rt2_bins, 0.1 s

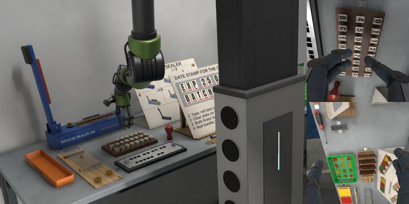R 529 -683 362, 0 0 -100, 100 0 0, 126, tips 0 -75 146, 12 74 147, -12 74 147. L 529 84 97, 0 0 -100, 100 0 0, 22, tips 0 20 146, 12 -19 147, -12 -19 147. Base. Camera -760 778 605, 80 -53 -28, -57 -82 -9

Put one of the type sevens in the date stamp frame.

0 128 128 128 128 128 128 0 128 128 128 128 128 128 128 128 128 128 123 118 128 128 128 210 128 128 128 128 128 128 128 128 128 128 128 128
